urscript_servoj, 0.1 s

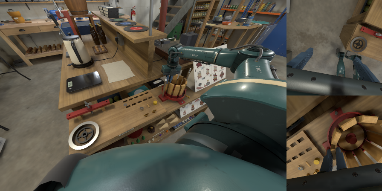R joints 87 77 -97 87 -90 81 -146, 431 -498 139, 0 0 -100, -42 -91 0, 11. L joints 132 49 -115 80 -65 103 -152, 482 332 409, 0 0 -100, 0 -100 0, 110. Torso joints 368. Base. Head -35 46. Camera 95 -46 556, 56 -40 -72, -58 -82 0
servoj([1.5216, 1.3516, -1.6877, 1.5154, -1.5714, 1.4065, -2.5492]) # right
rq_move(230) # right
servoj([2.3076, 0.8564, -2.0086, 1.3965, -1.1387, 1.7920, -2.6572]) # left
rq_move(0) # left
set_torso([0.368])
set_base([0.000, 0.000, 0.0000])
set_head([-0.6143, 0.8079])

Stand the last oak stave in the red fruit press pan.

servoj([1.5201, 1.3514, -1.6884, 1.5152, -1.5716, 1.4041, -2.5491]) # right
rq_move(195) # right
servoj([2.3074, 0.8556, -2.0085, 1.3955, -1.1385, 1.7923, -2.6574]) # left
set_base([0.000, 0.000, -0.0001])
